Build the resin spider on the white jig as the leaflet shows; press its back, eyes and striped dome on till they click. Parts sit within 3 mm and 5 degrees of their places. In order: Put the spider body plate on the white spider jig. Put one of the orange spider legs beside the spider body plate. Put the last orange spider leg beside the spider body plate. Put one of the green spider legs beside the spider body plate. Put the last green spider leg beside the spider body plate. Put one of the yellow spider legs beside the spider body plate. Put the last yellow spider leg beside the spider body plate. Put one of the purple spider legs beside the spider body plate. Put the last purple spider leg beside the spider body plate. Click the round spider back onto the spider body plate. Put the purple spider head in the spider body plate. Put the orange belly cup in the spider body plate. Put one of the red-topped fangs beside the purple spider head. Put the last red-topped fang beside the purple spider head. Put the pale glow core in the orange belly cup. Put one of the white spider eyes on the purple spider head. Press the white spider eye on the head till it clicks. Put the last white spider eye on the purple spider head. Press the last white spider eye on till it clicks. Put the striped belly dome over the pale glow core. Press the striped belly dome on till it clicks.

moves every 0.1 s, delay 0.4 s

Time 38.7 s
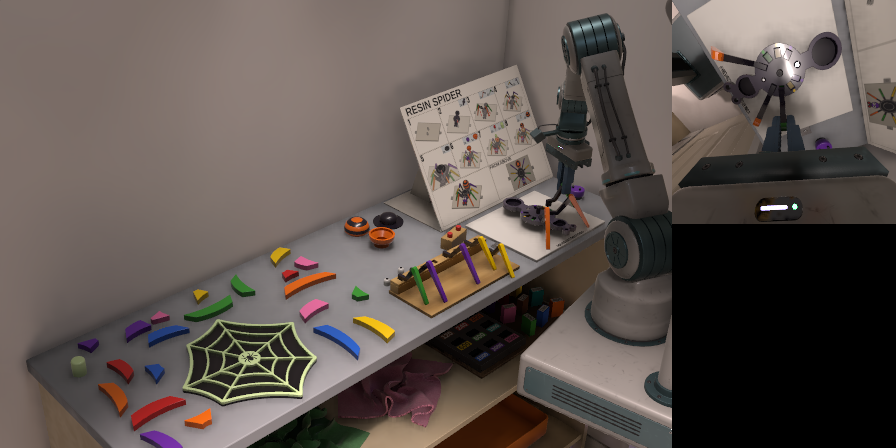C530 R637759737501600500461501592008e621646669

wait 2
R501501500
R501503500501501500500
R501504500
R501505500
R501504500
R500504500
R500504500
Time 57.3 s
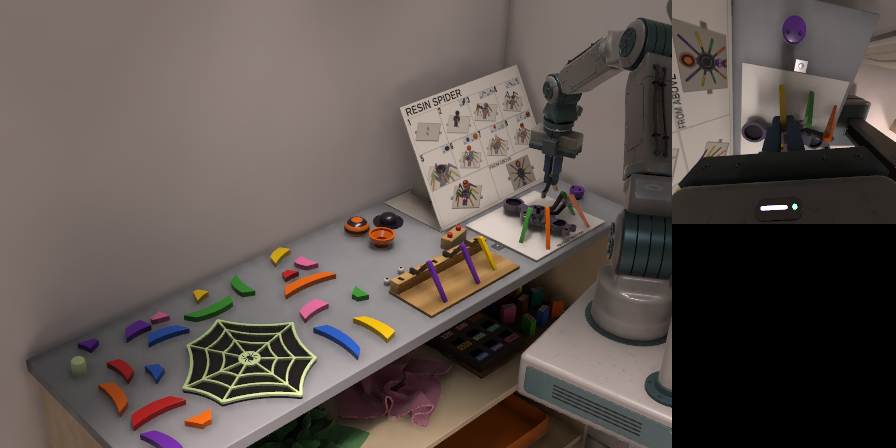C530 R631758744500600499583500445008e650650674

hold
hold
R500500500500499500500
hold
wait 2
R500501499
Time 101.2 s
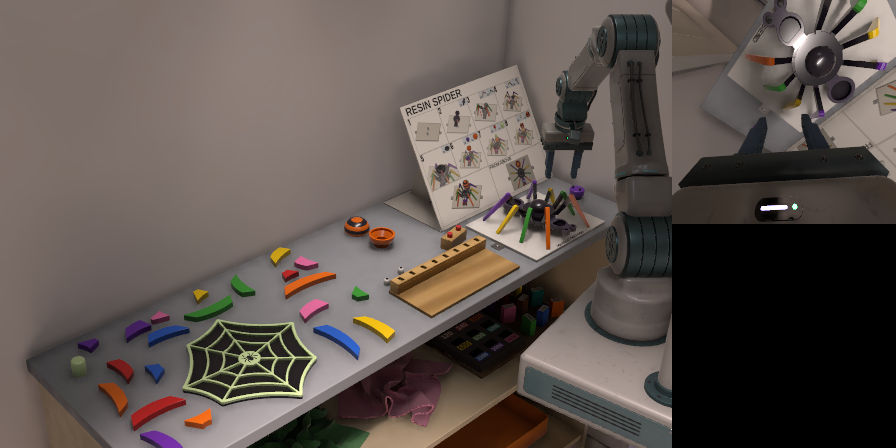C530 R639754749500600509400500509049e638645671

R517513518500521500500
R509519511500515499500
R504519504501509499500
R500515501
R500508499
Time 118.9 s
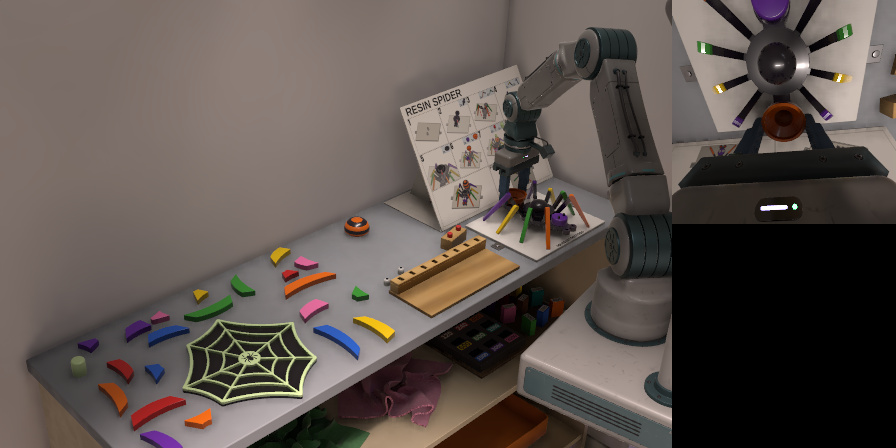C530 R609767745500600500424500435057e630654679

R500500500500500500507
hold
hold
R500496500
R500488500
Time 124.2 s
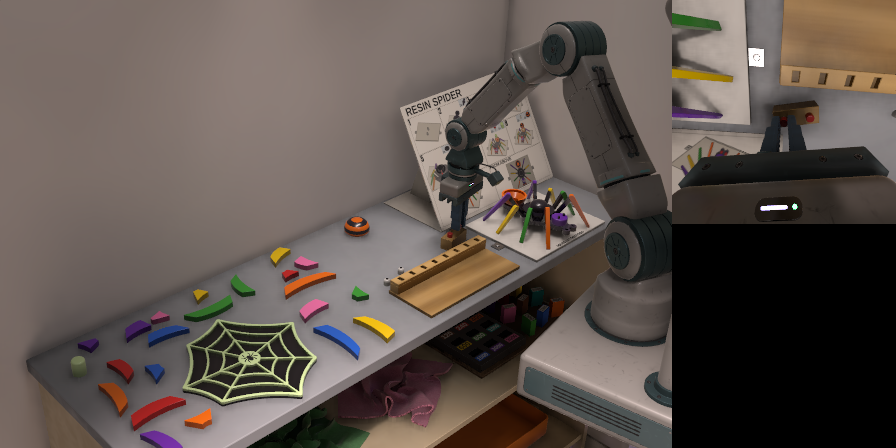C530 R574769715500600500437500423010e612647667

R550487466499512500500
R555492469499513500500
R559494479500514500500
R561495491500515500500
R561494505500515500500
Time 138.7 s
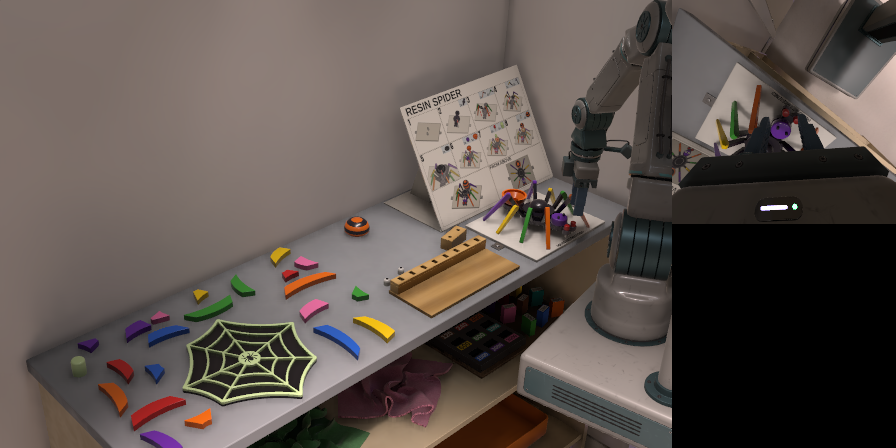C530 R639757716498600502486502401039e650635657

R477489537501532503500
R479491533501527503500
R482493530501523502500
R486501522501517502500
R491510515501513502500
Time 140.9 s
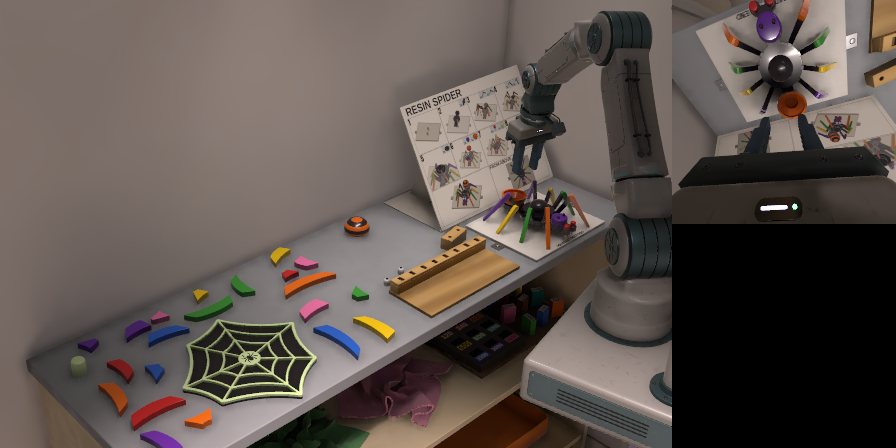C530 R612749744495600509413500450039e631642666

B500500581
B500500585
B500500588
B500500589
B500500589
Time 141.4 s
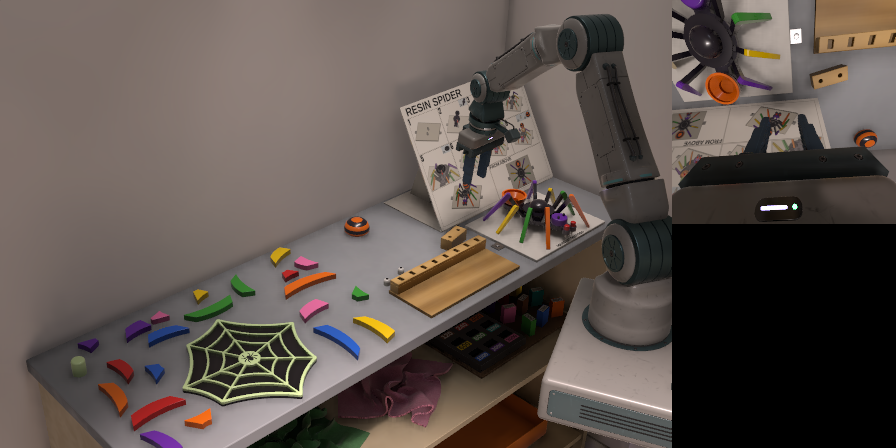C530 R580749731493600507426500432039e615642660

B500500588
B500500585
B500500581
B500500576
B500500571
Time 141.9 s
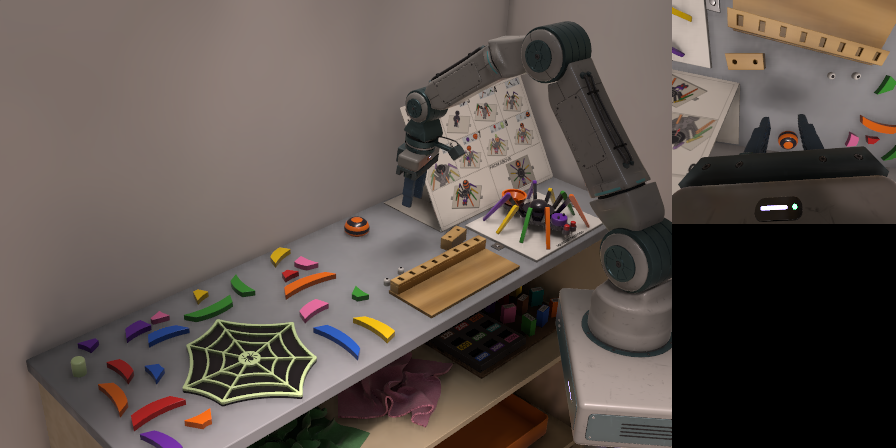C530 R543749704492600505450500413039e598642647

B500500563
B500500555
R500500501 B500500546
B500500537
B500500526
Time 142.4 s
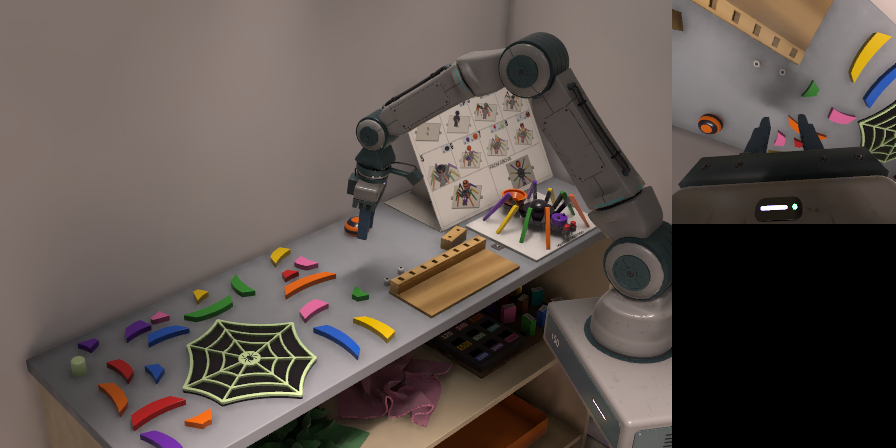C530 R517749671491600503476500403039e586642631

R501500501 B500500516
R501500502 B501500507
B505500504
B514500507
B524500513
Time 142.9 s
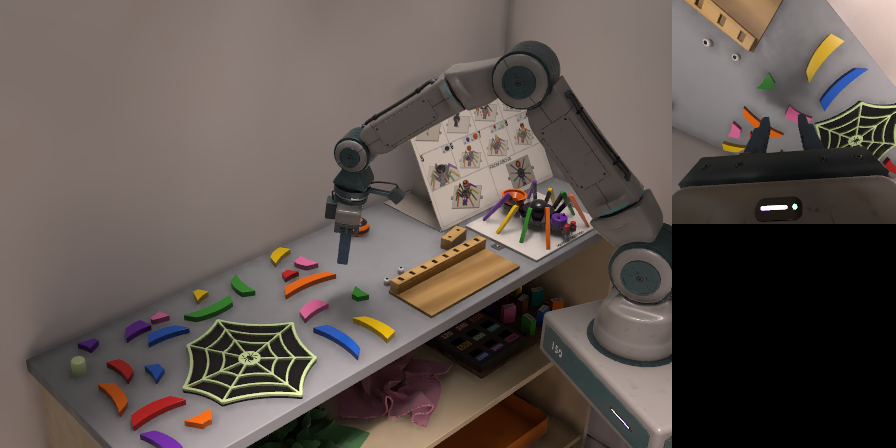C530 R507749650490600501491500400039e581642621

B534501520
R499500499 B543501525
B551501529
R499500498 B558501531
B563502536
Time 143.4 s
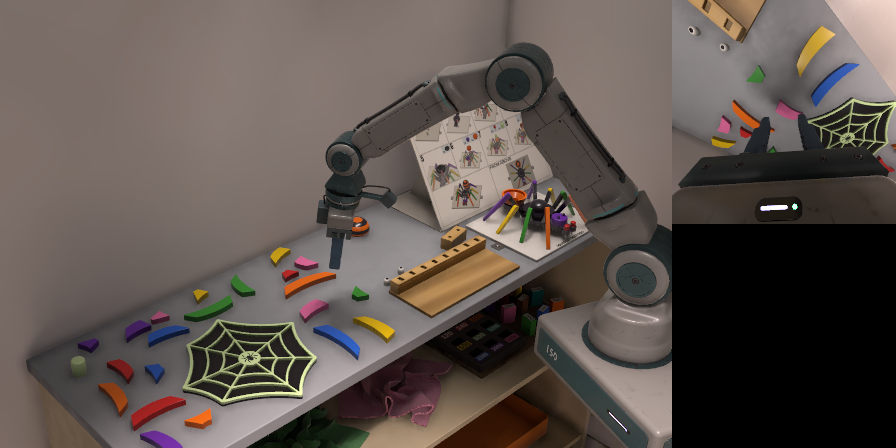C530 R501748645490599501494500400039e576642617

B568503539
B572503540
B575503540
B575503540
B574503541
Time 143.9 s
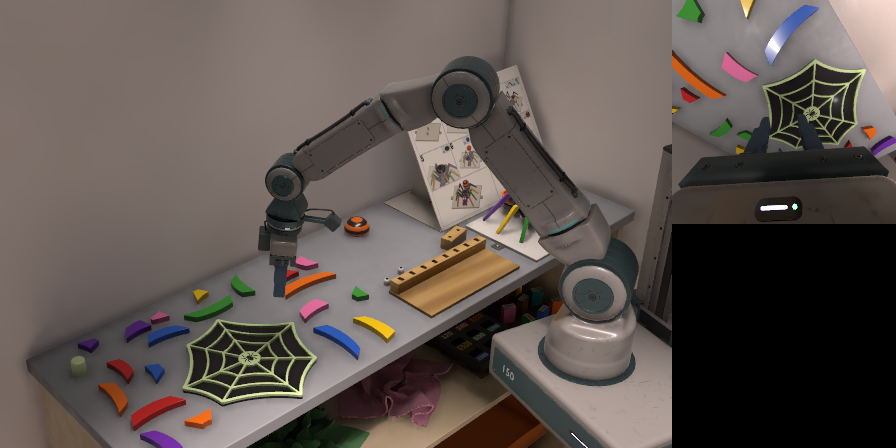C530 R473749619490600500504500400039e550642599

B572503539
B569502537
B565502535
B559502532
B552502530
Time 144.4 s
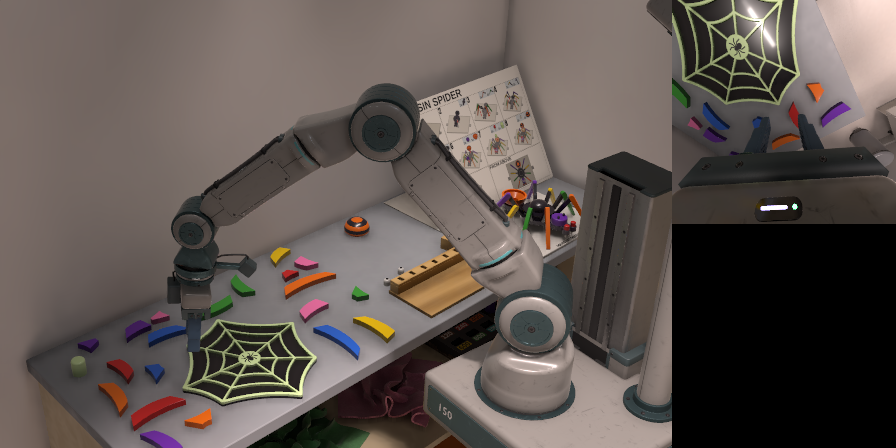C530 R438749577490600498519500402039e517642570

B544501524
B535501518
R500500502 B526501513
B516500509
hold
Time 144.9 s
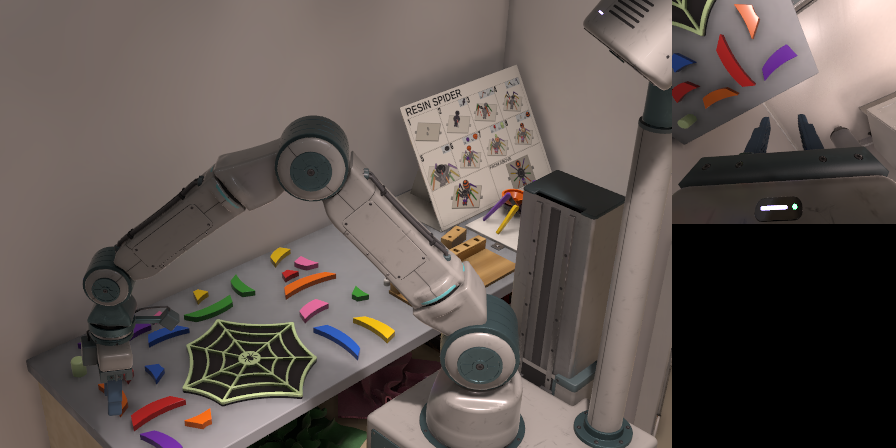C530 R413749538491600497530500405039e492642541

R501499501
hold
hold
hold
hold
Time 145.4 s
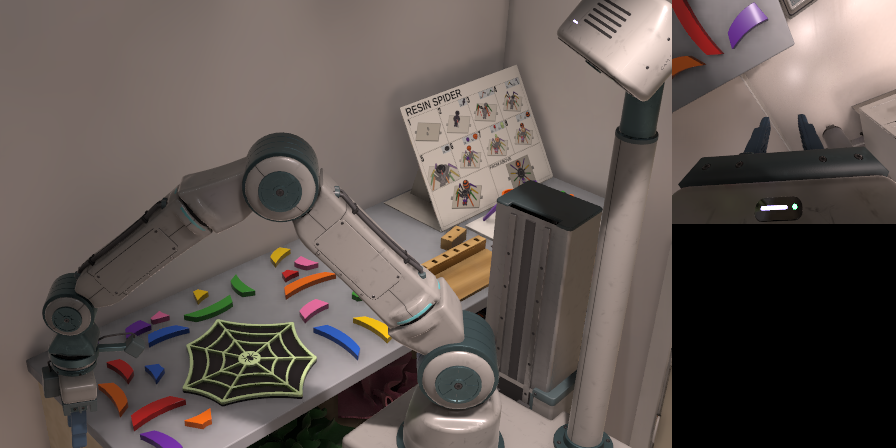C530 R404749524491600497535500406039e484642529

R500498500 B500500500
R500492500
R499486504500501500500
R495487517500503500500
R490493533500505500500
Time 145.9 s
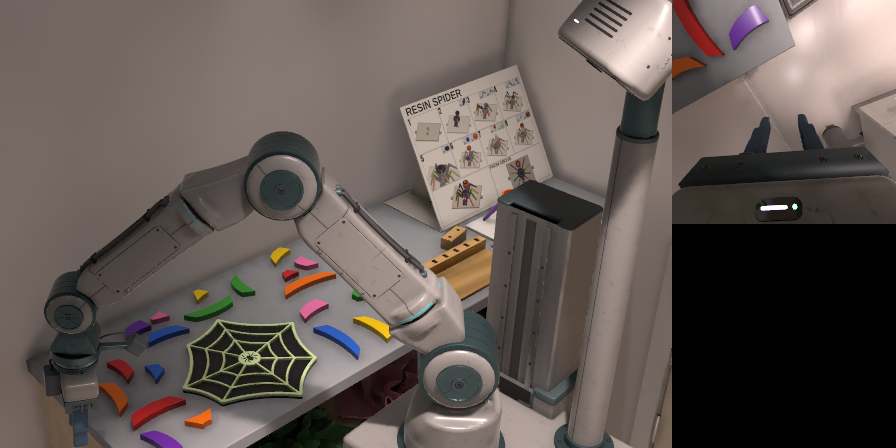C530 R405748524491600497534500406039e484642530

R485501548500507500500
R483506556500508500500
R482510560500509500500
R481510561500510500500
R481510561500511500500
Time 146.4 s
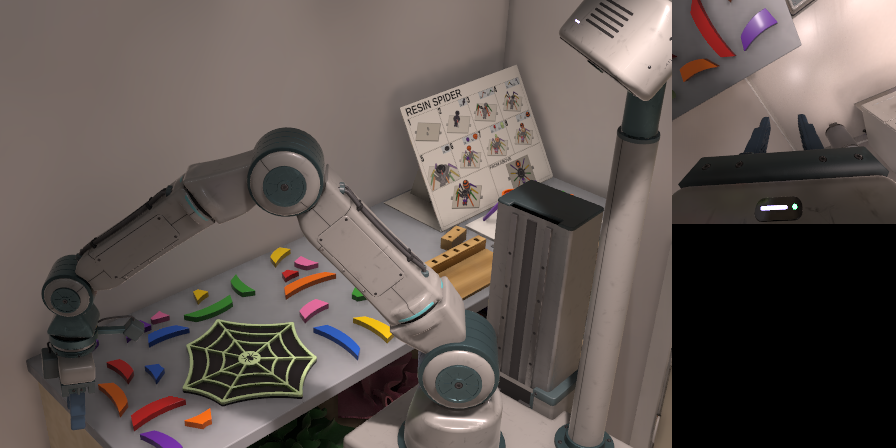C530 R403744531490600497531500405039e485642532

R481510560500511501500
R482510560500511501500
R482510558500510500500
R483509554500509500500
R485510549500507501500
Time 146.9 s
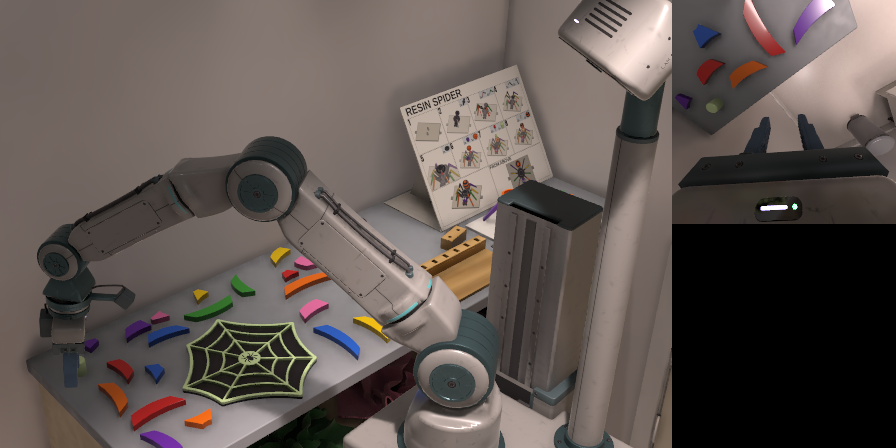C530 R394748560491600499515500401039e477651544

R488512541501506501500
R491516532501504500500
R493519519501503500500
R497520509500502500500
R499516502
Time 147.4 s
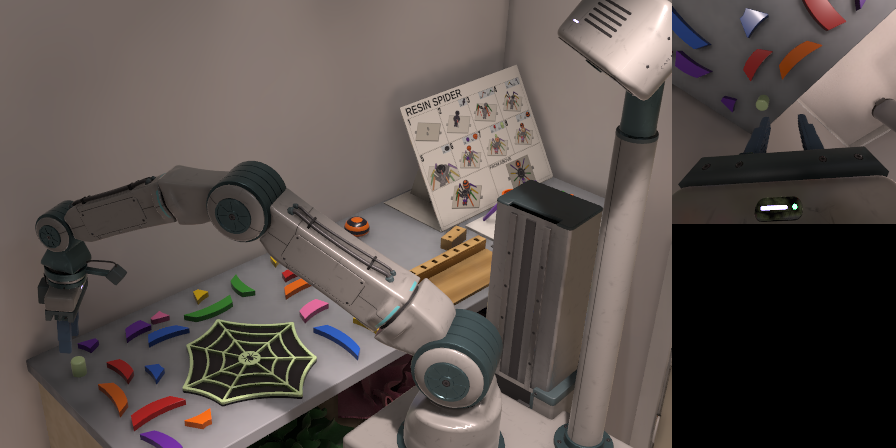C530 R386753588490600500499500400039e469667557

R500511500
R500506499
R500503499
R500501500
hold
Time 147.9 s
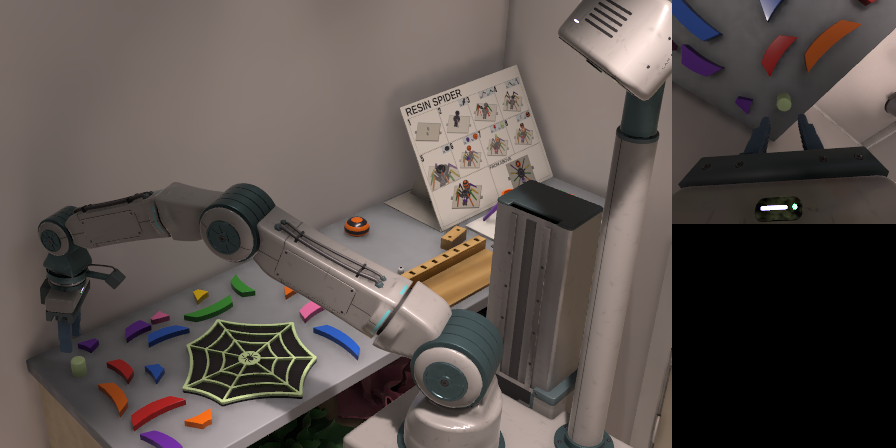C530 R383762598490600501494500400039e466678562

hold
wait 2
R503504499
R506510499500500501500
R505515499
R502517500
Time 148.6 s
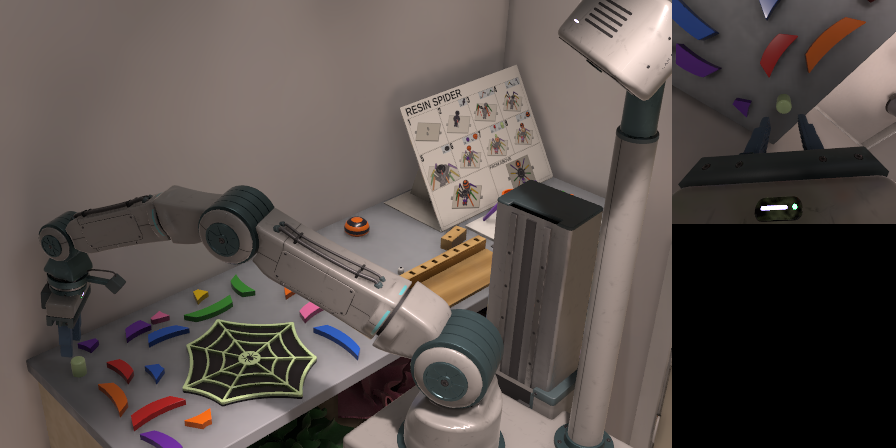C530 R383764598490600501494500400039e465679562

R500516500
R501512500
hold
R500501500
hold
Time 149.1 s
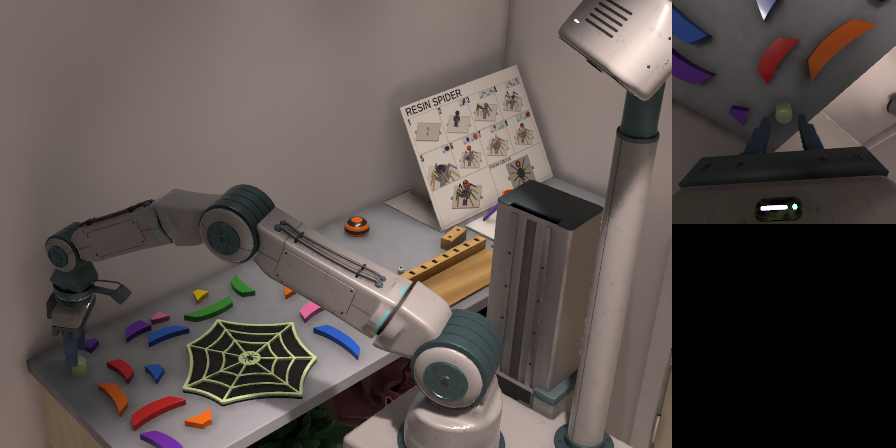C530 R385770597489599501494500400039e465679562

hold
hold
R500499500500500500461
hold
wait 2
R500496500
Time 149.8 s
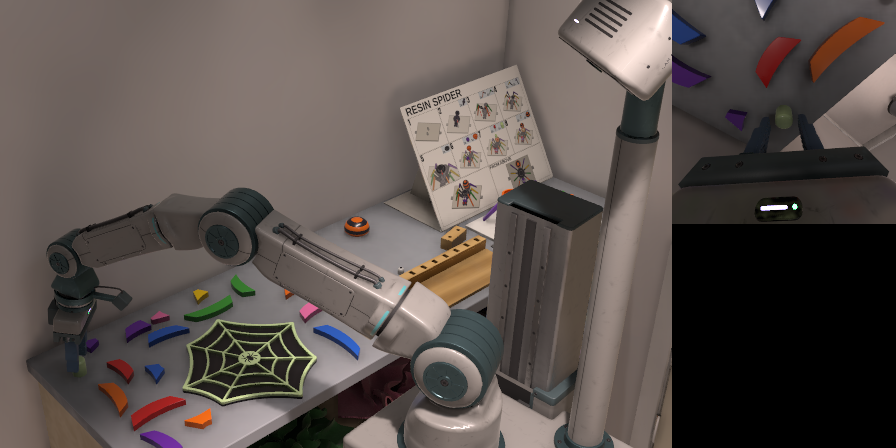C530 R385772597489599501494500400039e465680562

R500488500
R506478504500502500500
R517472510500503500500
R532472519500505500500
R544476527500506500500
R551479532500507500500
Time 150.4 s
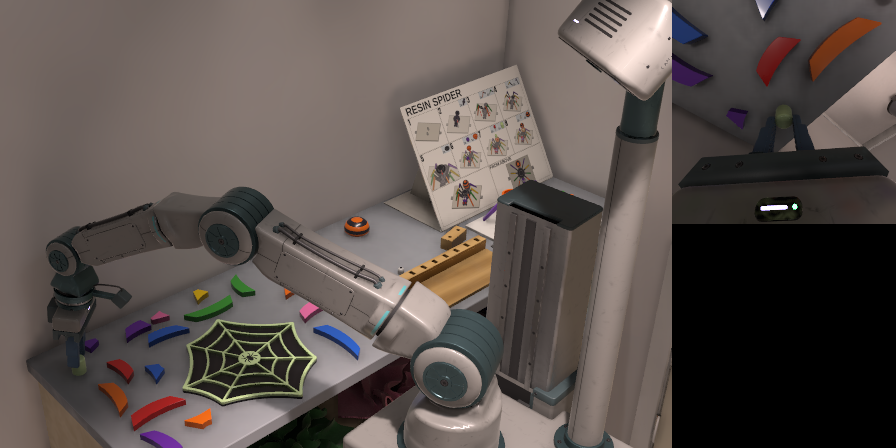C530 R385770597489599501494500400024e465679562

R554481534500508499500
R554481534500509499500
R554482533500510499500
R554482534500510500500
R554482534500510500500e532478510
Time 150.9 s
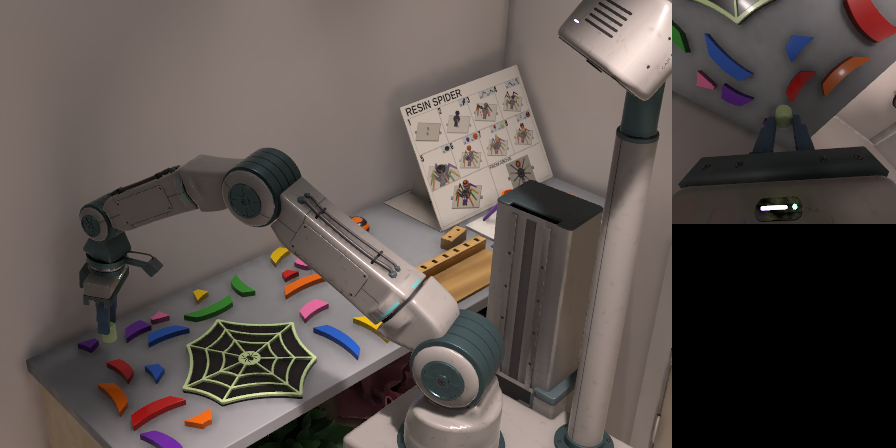C530 R401758607489599502485500401024e476663565

R554481534500510500500
R554481533500510499500
R551482531500509499500
R548484530500507500500
R543487527499506500500
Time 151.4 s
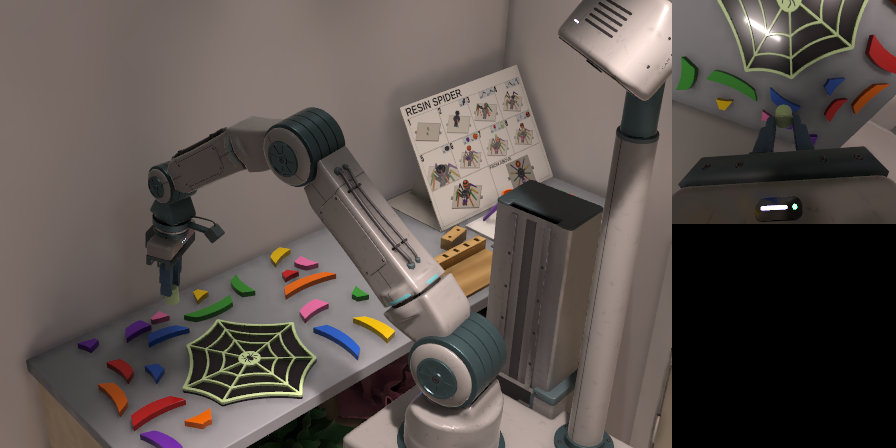C530 R429748624489599504469500405024e492649569

R538489524500505500500
R530496518500504499500
R521504513500503500500
R512510508
R505512503500501500500
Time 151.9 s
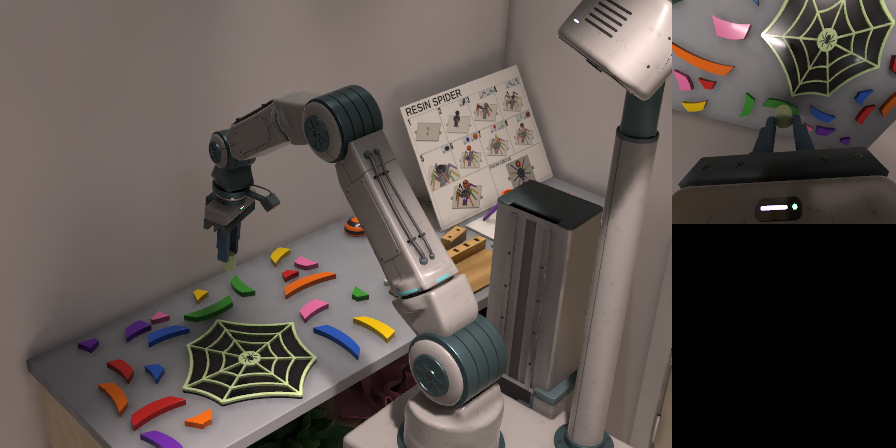C530 R454740639490599505455500411024e505642572

R501508500
R500504500
hold
R500500500
hold
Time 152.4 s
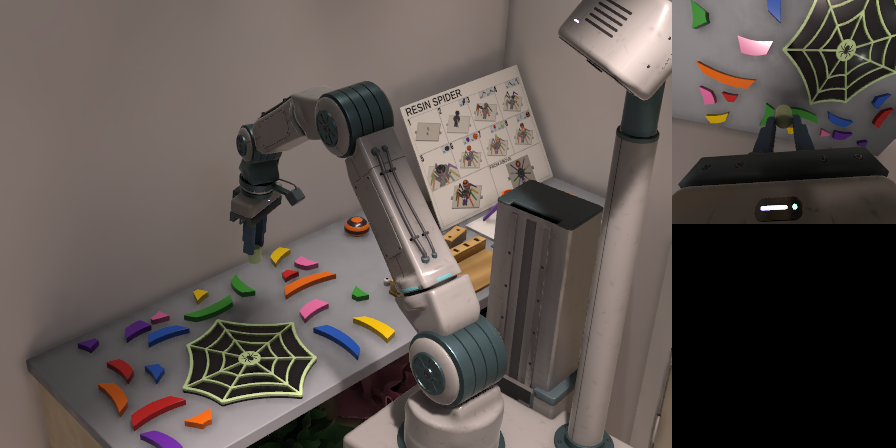C530 R464742645491599505451500413024e509642575

hold
hold
B498500499
B493500497
B484500494
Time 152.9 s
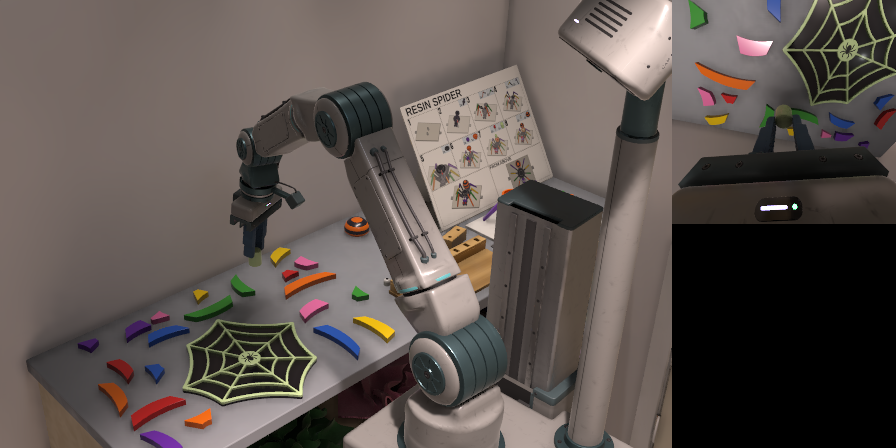C530 R464743645491599505451500413024e508642575

B475500490
B466500486
B459501483
B451501480
R501500501 B445501478
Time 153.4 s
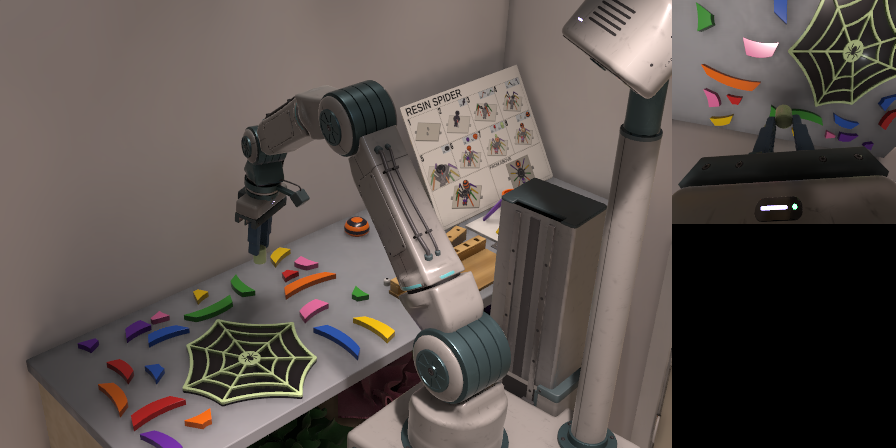C530 R468743649491599506450500413024e511642577

B438501477
B434502474
B429502472
B427502471
B424502472
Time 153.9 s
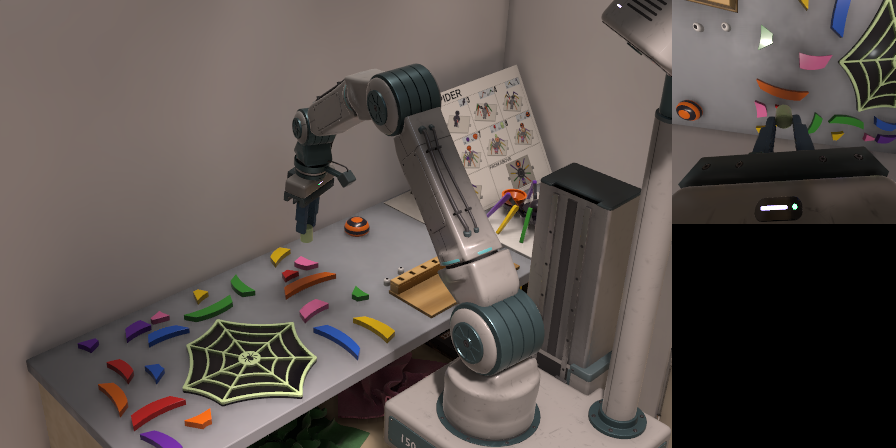C530 R492743670491599506445500417024e529642595

B423502470
B423502470
R501500500 B425502470
B427502471
B430502473
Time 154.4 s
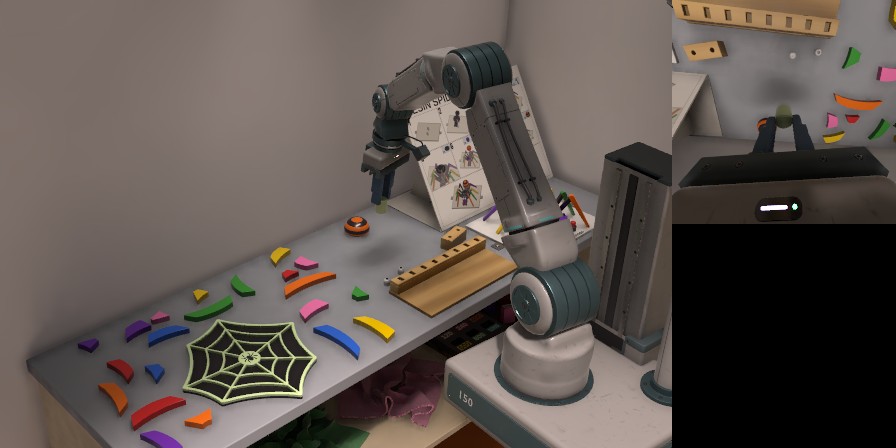C530 R533743701492599507437500423024e561642621

B433502475
B439502476
B445502479
B452501482
R498499499 B459501486
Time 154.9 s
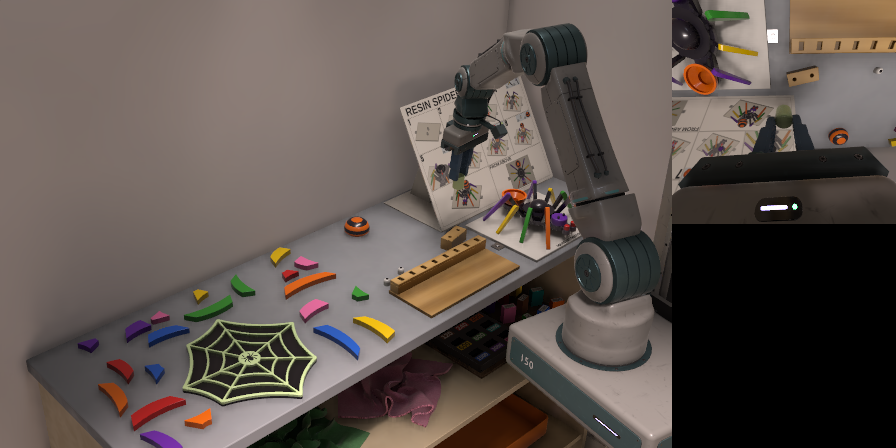C530 R577743727492599508429500430024e597642646

B467501489
B475501491
B483500495
hold
hold
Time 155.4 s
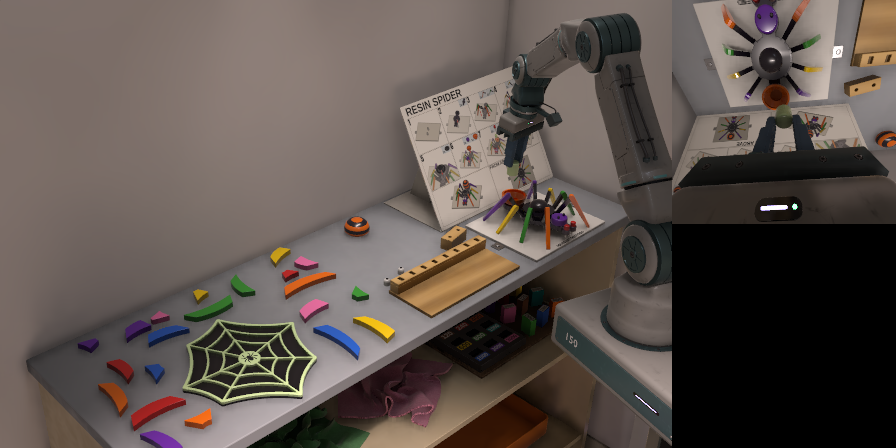C530 R609743743493599508424500435024e625642661

hold
hold
hold
hold
hold
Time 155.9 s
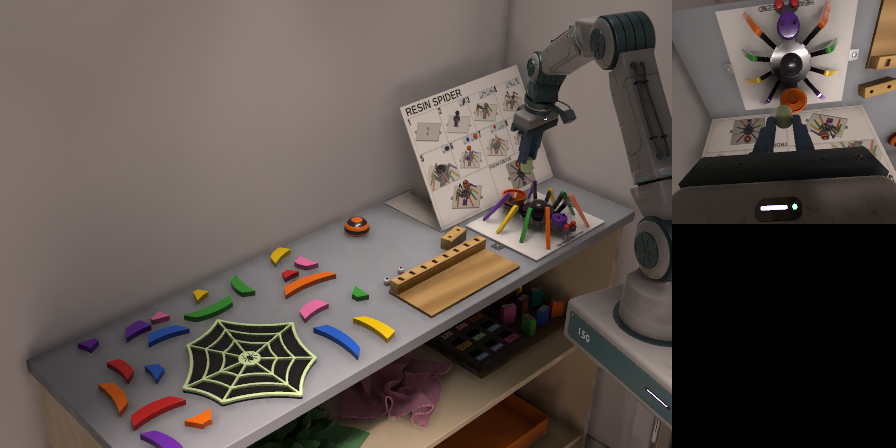C530 R615743746493599508424500435024e633642664

R497504499 B500500500
R493509498
R488521497
R486529497500499500500
R489532497
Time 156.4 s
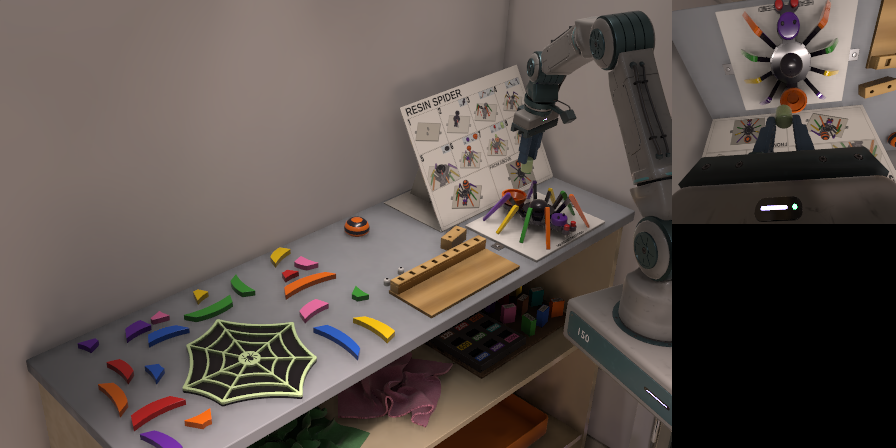C530 R616743746493599508423500436024e633642664

R494527498
R499519499
R500512500
R501506500
hold
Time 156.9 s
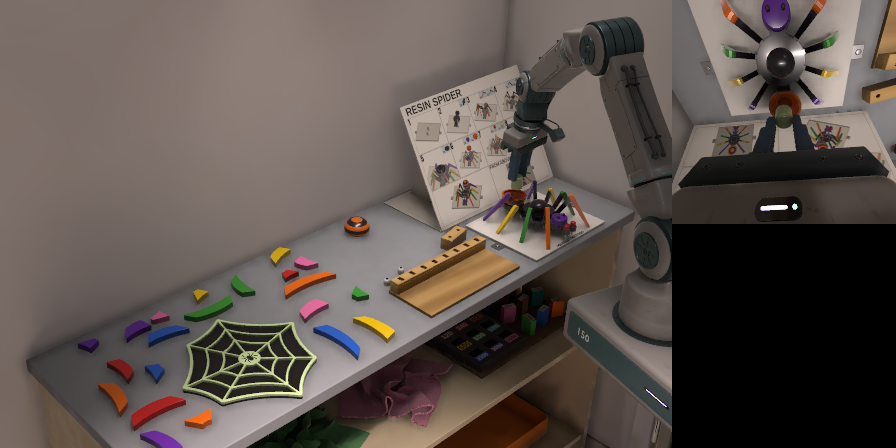C530 R610755745493599508424500435024e629646668

hold
R500500500
hold
hold
hold
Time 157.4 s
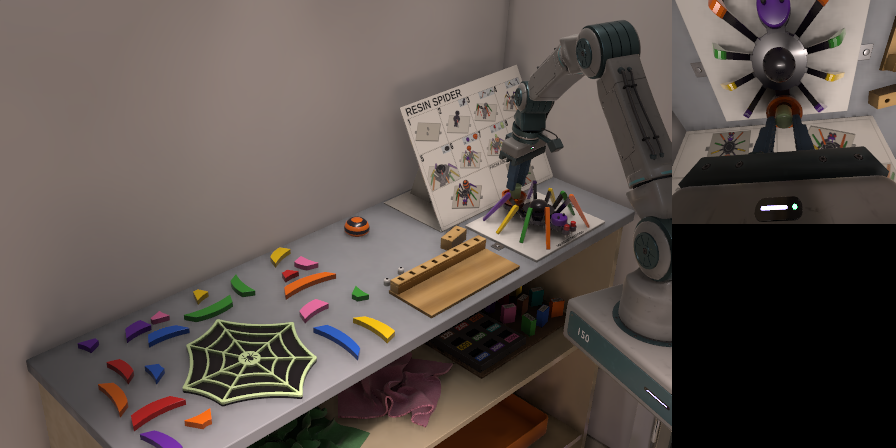C530 R610759744493599508424500435024e629648670

R500501500
R499503501499500499500
R498504501
R499504500
R500504500
R500504500
R500504500
R500504500
R500504500
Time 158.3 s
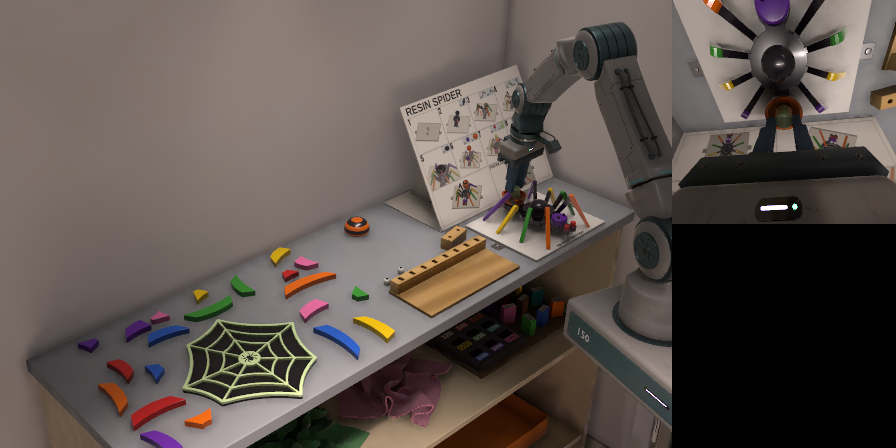C530 R610761745494600507424500435024e628650671

R500504500
R500503500
hold
hold
R500500500500500500510
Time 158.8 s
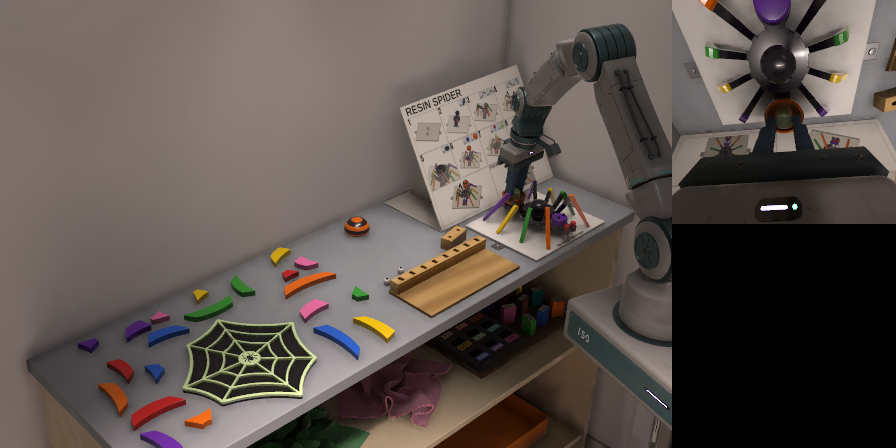C530 R610763745494600507424500435024e627651672

R500500500500500500507
hold
hold
R500499500
R500491499
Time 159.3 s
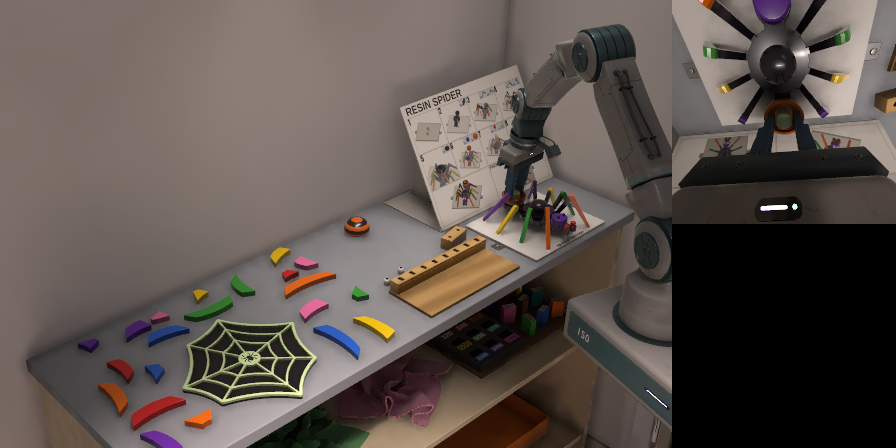C530 R610764745494600507424500435033e627651672

R497482499
R482479497500499500500
R463482494500498499500
R445491488499496499500
R437498482499495499500
R436502474499495499500
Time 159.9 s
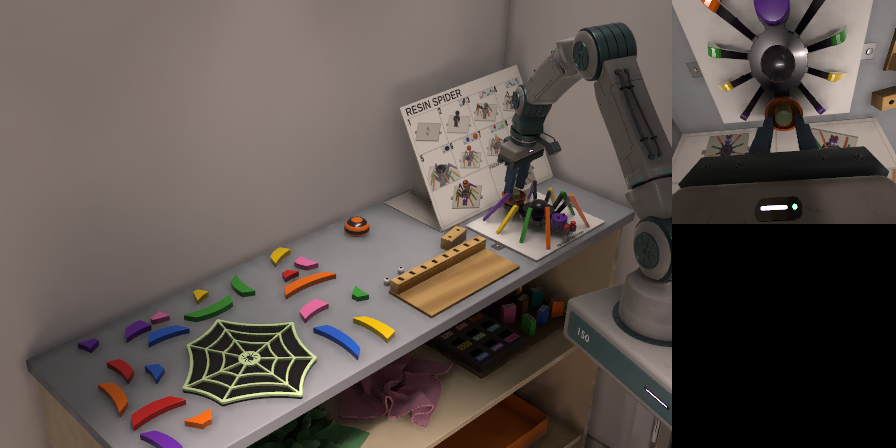C530 R610760745494600507424500435031e628650671

R439502467499495498500
R443503459499494498500
R446503456498494498500
R448503453498494498500
R450502451498494498500
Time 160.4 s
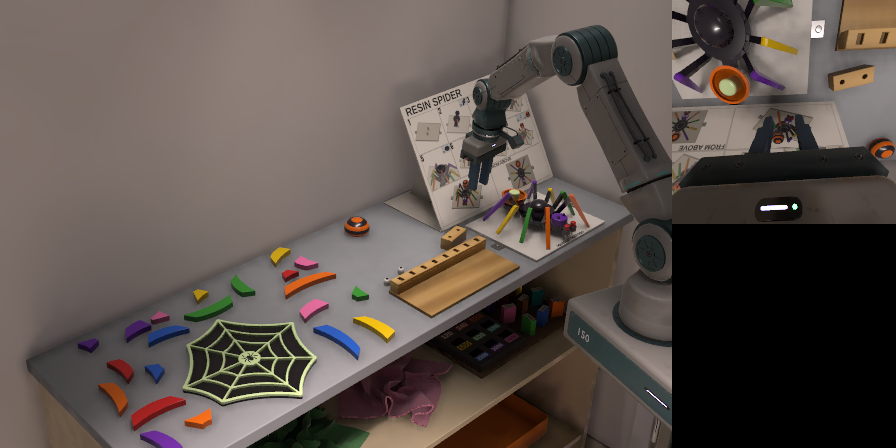C530 R584756738495600506428501430031e615650666

R455503446499494499500
R459502444499494499500
R468502443499495499500
R475502444498496499500
R484505449498497499500
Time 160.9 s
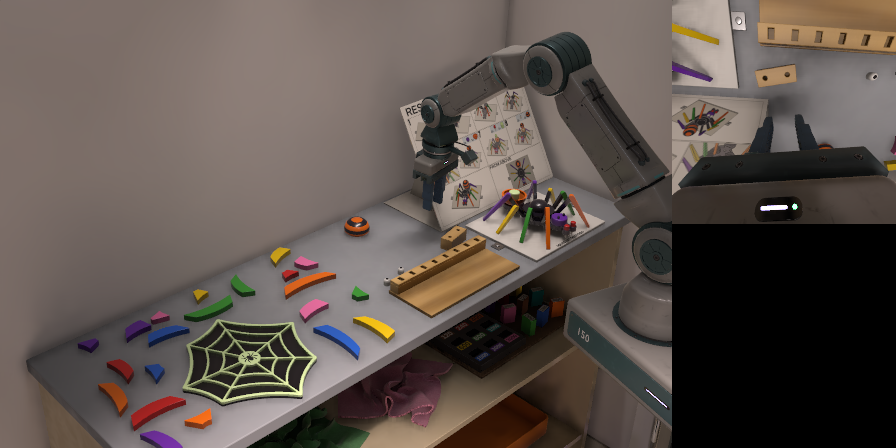C530 R556758716499600503436501423031e601650655

R488509457499497499500
R493516472
R497520485
R499519495
R499513498
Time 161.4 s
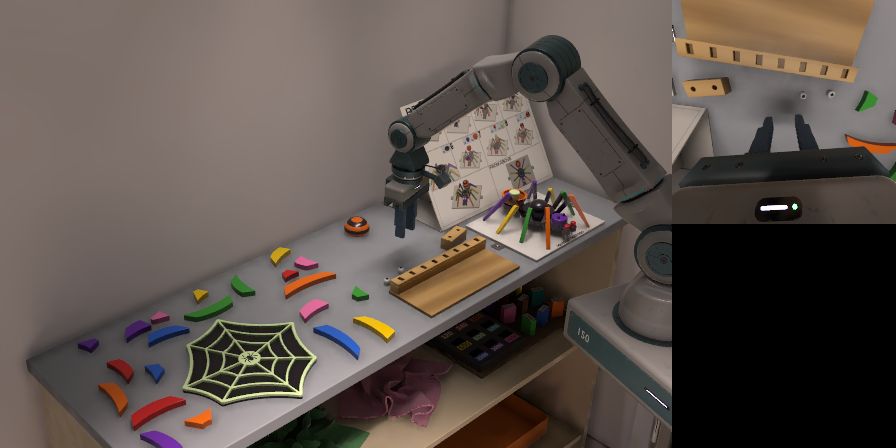C530 R541759689500600501442501418031e594648643

R500507499
R500503500
hold
hold
hold
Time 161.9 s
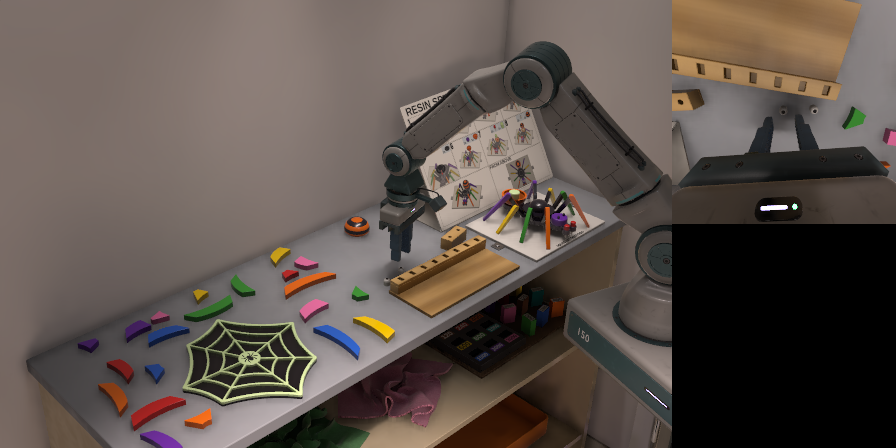C530 R539767681501600500443501417031e590650640

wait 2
R501506500500499500496
R502513501e499506508
R502519501499499500500e496509510
R501520501e494510508
R500517500e494509505
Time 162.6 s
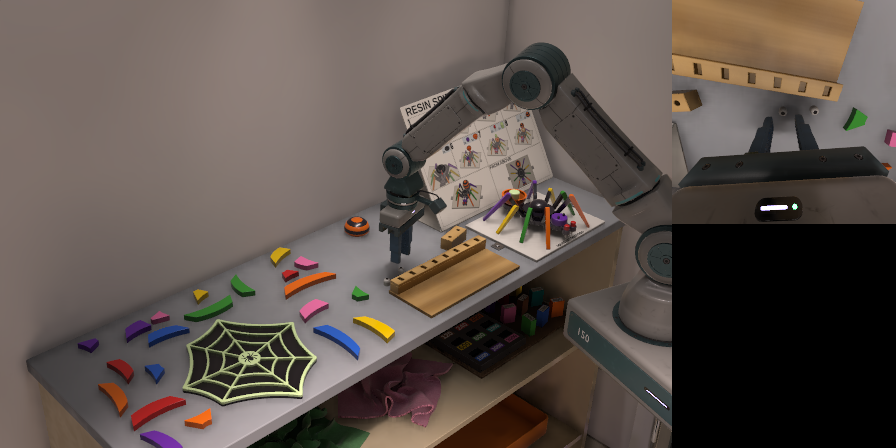C530 R539768681501600500444501417031e590650641

R500512499
R500505500
hold
hold
R500500500500500500473
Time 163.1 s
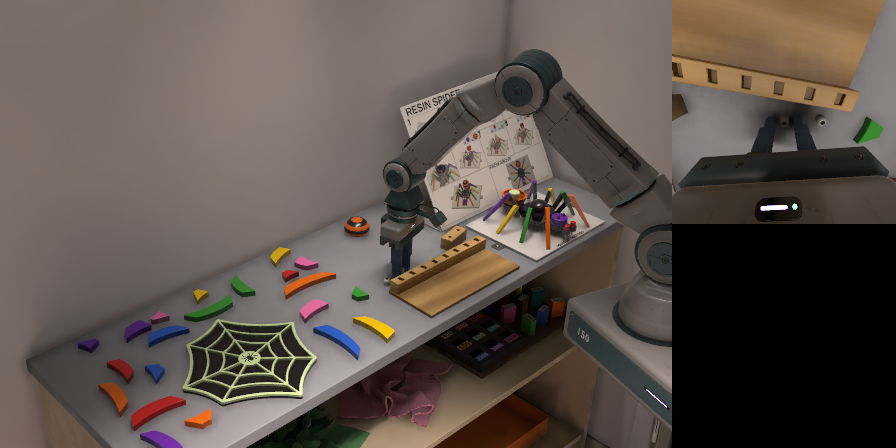C530 R539777681501600500445500417027e588654644

hold
hold
hold
R500499500
R500491500500501500500
R502482501500503500500
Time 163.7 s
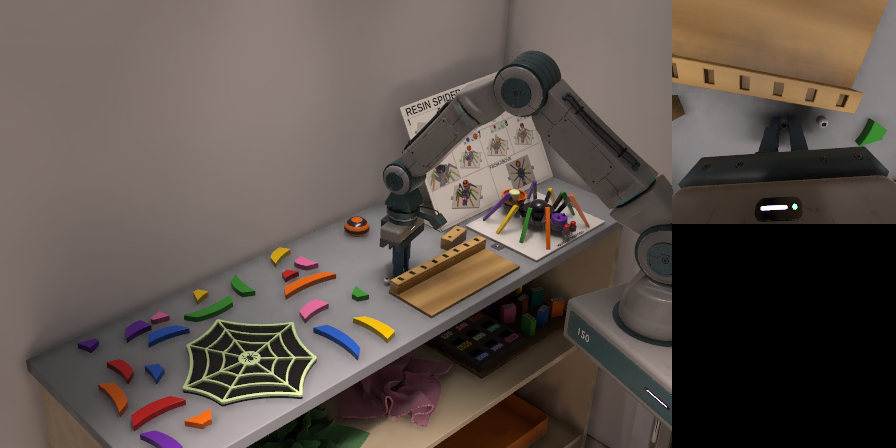C530 R539778681501600500445500417013e587655645

R512475509500508500500
R524475520500514500500
R537479531500521500500
R546484535500526500500
R552487534500530500500
R553488531500532500500
